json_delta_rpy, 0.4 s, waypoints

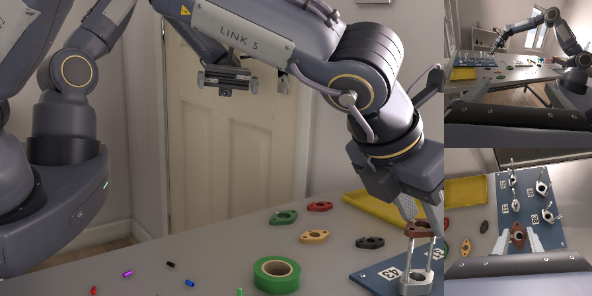R 688 -289 104, 47 30 -83, 54 -84 0, 34. L 423 226 173, 9 -99 -7, -99 -10 11, 110. Camera 481 -809 344, -7 95 -29, 100 7 0

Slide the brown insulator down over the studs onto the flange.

{"right": {"position": {"x": 2.0, "y": 0.9, "z": -6.6}, "rotation": {"roll": 0.0, "pitch": -0.1, "yaw": -0.3}, "grip": 0.22}, "left": {"position": {"x": -0.1, "y": 0.0, "z": 0.1}, "rotation": {"roll": 0.0, "pitch": -0.1, "yaw": 0.0}}}
